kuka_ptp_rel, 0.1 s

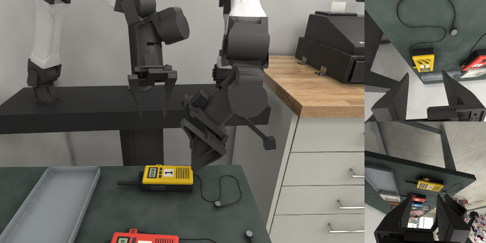R joints 60 24 88 47 118 51, 322 52 127, 57 3 -82, -7 100 -1, 54. L joints 12 30 91 53 50 -82, 445 141 80, -6 -65 -76, 100 -10 0, 75. Camera 885 62 393, -88 10 -46, 10 99 2

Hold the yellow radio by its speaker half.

L: PTP_REL {A1 0.77, A2 0.48, A3 1.16, A4 -1.93, A5 -0.03, A6 0.45}
